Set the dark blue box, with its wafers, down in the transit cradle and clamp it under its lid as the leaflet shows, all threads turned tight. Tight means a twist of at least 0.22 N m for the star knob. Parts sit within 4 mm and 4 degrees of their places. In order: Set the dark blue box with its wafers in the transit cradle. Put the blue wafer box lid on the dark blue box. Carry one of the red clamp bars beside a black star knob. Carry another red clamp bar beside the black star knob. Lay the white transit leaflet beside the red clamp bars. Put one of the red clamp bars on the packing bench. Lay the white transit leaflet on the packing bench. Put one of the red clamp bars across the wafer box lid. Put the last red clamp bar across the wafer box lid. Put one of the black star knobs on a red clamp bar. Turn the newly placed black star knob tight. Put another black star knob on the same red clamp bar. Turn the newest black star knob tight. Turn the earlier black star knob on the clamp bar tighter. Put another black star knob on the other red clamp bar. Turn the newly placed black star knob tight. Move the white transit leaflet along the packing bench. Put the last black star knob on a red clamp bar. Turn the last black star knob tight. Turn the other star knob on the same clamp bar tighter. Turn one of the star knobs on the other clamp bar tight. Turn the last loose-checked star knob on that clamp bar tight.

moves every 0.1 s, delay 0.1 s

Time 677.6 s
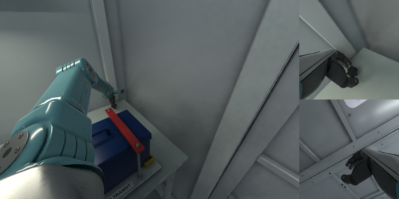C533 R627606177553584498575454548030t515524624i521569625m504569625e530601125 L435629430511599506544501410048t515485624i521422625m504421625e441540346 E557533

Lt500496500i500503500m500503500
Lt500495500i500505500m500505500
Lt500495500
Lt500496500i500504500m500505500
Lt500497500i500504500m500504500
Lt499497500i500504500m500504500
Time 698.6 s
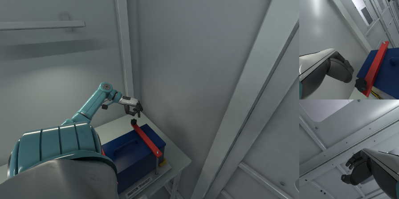C533 R643607187553585498575454548030t515524624i521569625m504569625e547607136 L481617388533594493406533494000t525452582i516447626m506456575e429587324 E557533

L500501500t496504498i501505499
L500509500i500503499
L500517500
L499520500i500501500
L499519500i500502500
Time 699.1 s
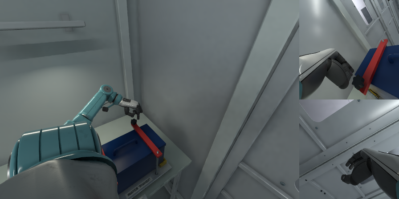C533 R643607187553585498575454548030t515524624i521569625m504569625e547607136 L481623387533594493406533494000t521456580i517451625m506457575e430589324 E557533

L496512501i500501500
L495504500
L495500497
L496500494500499500500
L495500491500497500500
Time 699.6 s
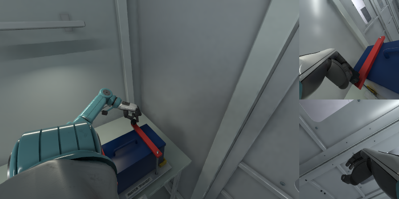C533 R643607187553585498575454548030t515524624i521569625m504569625e546607136 L479625387533594493406533494000t521456580i517449625m506457575e430590323 E557533

L491500488500496500500i501504499
L486501489500496500500i501505498
L481501493500496500500
L480501502500496500500i501506498
L481500511500495500500i500507498
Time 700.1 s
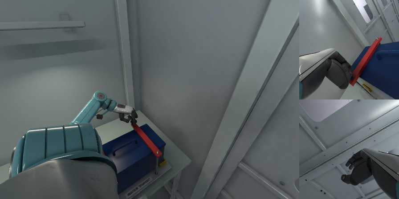C532 R643608187553585498575454548030t515524624i521569625m504569625e546607137 L473626382534594495407533487000t521456580i517448626m506457575e425593316 E557533

L487500520500495500500i500507498
L495500524500495500500i500506498
L505499520500495501500i500501500
L512499514501495501500i500499500
L517499508501495500500
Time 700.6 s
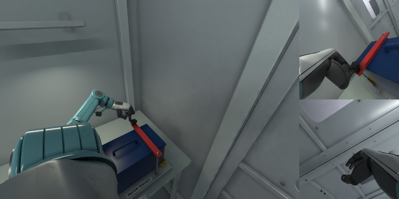C533 R643607187553585498575454548030t515524624i521569625m504569625e547607136 L471626392534594499408533479000t521457581i518459622m506457575e427590321 E557533

L520500501500495499500
L520500491500495499500i499496501
L516500482499496500500i499495502
L508500476499496500500
L498500476500496500500i500498501
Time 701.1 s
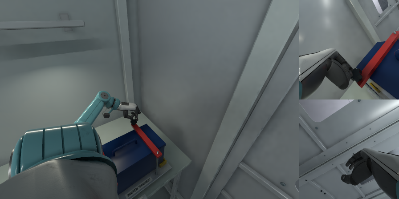C533 R643607187553585498575454548030t515524624i521569625m504569625e546607136 L479626389534594501410533472000t521457580i517451625m506457575e428594317 E557533

L489501481500496500500
L483501487500495500500i500502499e487502480
L480501495500495500500
L479501504500495500500i500504499
L481501514500495500500i500504499
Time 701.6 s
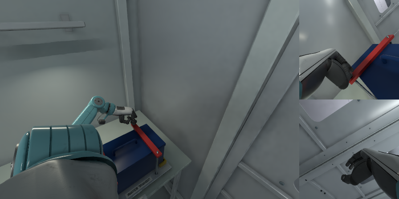C532 R643608188553585498575454548030t515524624i521569625m504569625e546607137 L473626382534594504412533465000t521456580i517452625m506457575e422597307 E557533

L487501520500495500500i499499500
L498500521500495500500i499498501
L507499518500495500500i499496501
L514499513500495500500i499497501
L519500507500496500500
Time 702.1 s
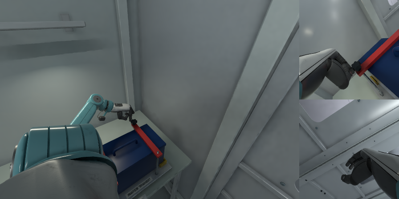C533 R643608187553584498575454548030t515524624i521569625m504569625e547607136 L472626392533594507416533456000t521456580i518458622m506457575e425595311 E557533

L521500498500496500500i499494502
L520500489500496500500i499494503
L514500480500495500500i499497501
L506500478500495500500i499499500
L496501480500496500500i500502499
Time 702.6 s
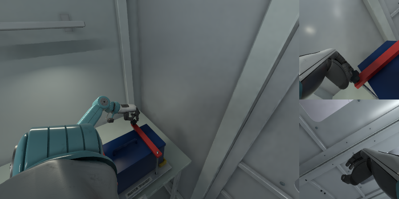C533 R643608187553585498575454548030t515524624i521569625m504569625e546607136 L479626387532594510420533450000t521456580i516447626m506457575e424599305 E557533

L489501483500496500500i500505499
L483501489500495500500i500505499
L479501496500495500500i501507498
L477501507500495500500i501508498
L478501518500494500500i500508498
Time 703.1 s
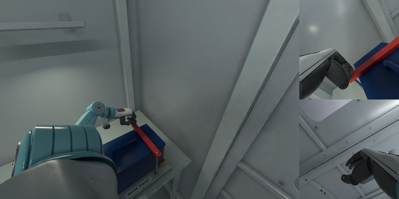C532 R643608188553585498575454548030t515524624i521569625m504569625e546607137 L472626382532594512424533444000t521456580i518453624m506457575e421600298 E557533

L487501524500494500500i499500500
L500500521500495500500
L509499515501496500500i499499500
L513499511501496500500
L510500506
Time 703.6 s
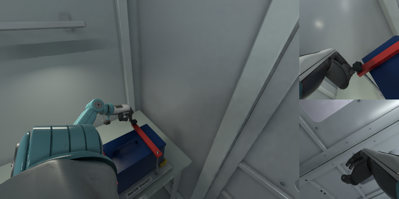C533 R643608187553585498575454548030t515524624i521569625m504569625e547607136 L471627391531594515429533439000t521456580i518459622m506457575e423599302 E557533

L506500502500499500500i499494503
Li499494502
Li499495502
Li499496501
Li499496501
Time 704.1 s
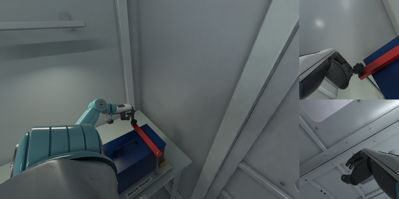C533 R643607187553584498575454548030t515524624i521569625m504569625e547607136 L473627392531594515430533437000t521456580i517453624m506457575e424600303 E557533

hold
L504499499
L507500499500499500500
L511500497500498500500i500501500
L513500494500497500500i500503499
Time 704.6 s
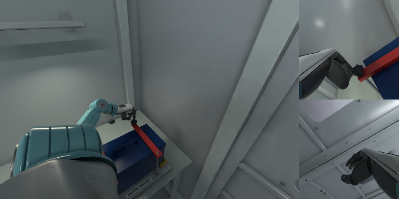C533 R643608187553584498575454548030t515524624i521569625m504569625e547607136 L475626392530594516431533436000t521456580i517450625m506457575e425600303 E557533

L513500490500496500500i500504499
L511500485500496500500i501506498
L505500481499496500500i501507498
L498501480499496500500i501508497
L490501483500496500500
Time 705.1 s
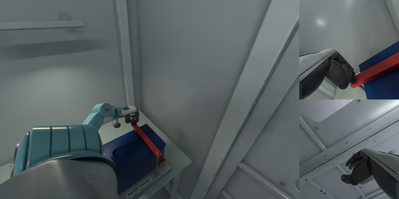C533 R643608187553585498575454548030t515524624i521569625m504569625e546607136 L479626386529594518435533432000t521456580i517448626m506457575e425603298 E557533

L484501487500496500500i502509496
L479501495500496500500i501507497
L478501503500495500500i501505498
L482500511500495500500i500503499
L489500515500496500500i499498501
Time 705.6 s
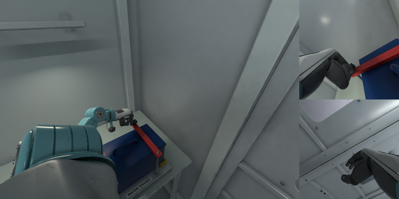C533 R643607187553584498575454548030t515524624i521569625m504569625e547607136 L471627383528594520441533427000t521456580i518458622m506457575e423603290 E557533

L497500517500496500500i499495503
L503500517500496500500i499494503
L511500515500495500500i498491504
L518500511500495500500i498491503
L521500502500496500500
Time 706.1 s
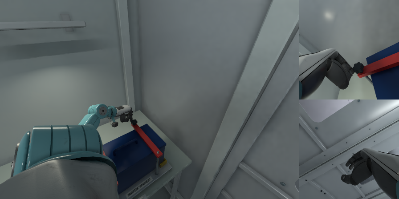C533 R643607187553584498575454548030t515524624i521569625m504569625e547607136 L471627391526594522447533422000t521456580i518455623m506457575e425603295 E557533

L521500494500496500500i499496501
L517500487500496500500i499496501
L512500482500496500500i500499501
L504500480500496500500
L496501480500496500500
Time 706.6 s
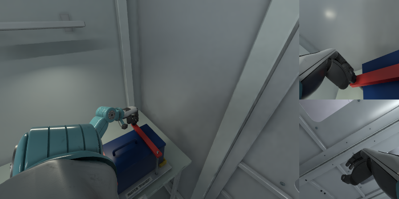C533 R643608187553585498575454548030t515524624i521569625m504569625e547607136 L479627387525594524453533419000t521456580i516447626m506457575e430607293 E557533

L489501484500496500500i500502500
L483500489500496500500i500505499
L479500498500496500500
L477500505i500505498
L482501506500498501500i500502499
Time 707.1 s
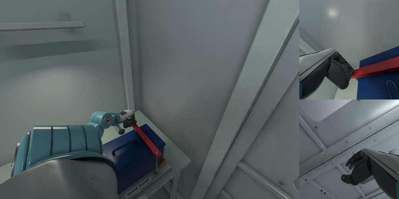C533 R643608188553585498575454548030t515524624i521569625m504569625e546607137 L472627382524594525458533416000t521456580i518454624m506457575e428608285 E557533

L493500502i500502499
L498494498i499500500
L498487497i500501500
L499480499i500499501
L501477501i500498501
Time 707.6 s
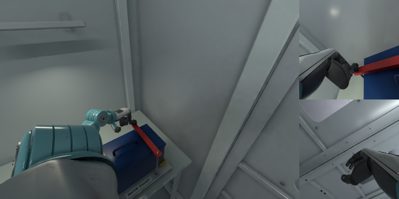C533 R643608187553585498575454548030t515524624i521569625m504569625e547607136 L470623382523594525458533415000t521456580i518455624m506457575e426607284 E557533

L501484501i500497501
hold
hold
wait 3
Lt500499508i499490503m500500504
Lt498507528i498475505m499495522
